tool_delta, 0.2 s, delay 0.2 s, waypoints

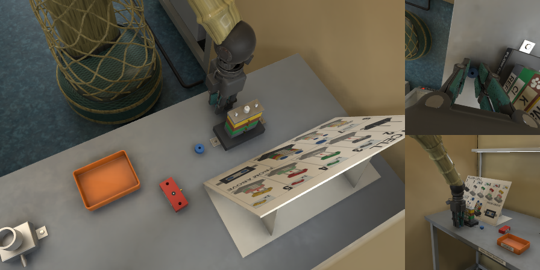R 102 733 456, 0 100 0, 48 0 -88, 21. Camera 760, 6 90 44, 100 -7 0

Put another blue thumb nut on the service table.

R500500501499500499516
